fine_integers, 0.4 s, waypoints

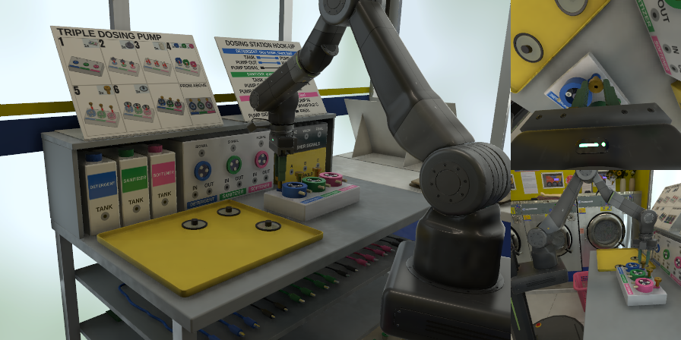R 537 -330 99, -1 1 -100, 58 -81 -1, 27. Base. Camera 93 826 418, 40 -88 -24, -91 -42 1
53742,-33028,9909,-29850,-9576,55,2706,0,0,0

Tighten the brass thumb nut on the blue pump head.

53793,-33034,9806,-31129,3768,38,4106,-10,-6,0
